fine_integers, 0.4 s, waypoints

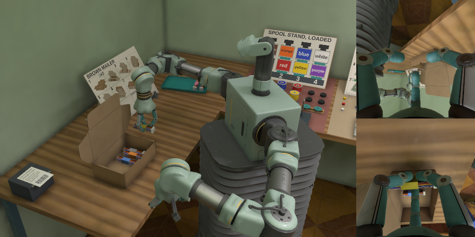R 416 -273 913, 0 0 -100, -27 96 0, 17, tips 0 -15 144, 10 3 145, -21 11 146. L 436 222 970, -1 -57 -82, 87 40 -29, 45, tips 0 31 133, 27 -15 132, -26 -15 133. Base. Camera 607 1079 1817, -20 -82 -54, -97 25 -1
41624,-27290,91333,4306,-31071,5,1676,0,-1476,14444,1007,317,14475,-2117,1095,14637,43632,22171,97009,13807,23693,-7514,4498,0,3053,13293,2663,-1511,13234,-2635,-1501,13254,0,0,0

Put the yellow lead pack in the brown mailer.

51648,-16994,90992,4994,-31043,-4,147,-100,-1505,14382,-526,600,13779,45,346,13546,43622,22195,97024,13804,23676,-7524,4507,0,3131,13302,2642,-1489,13221,-2686,-1523,13201,0,3,5
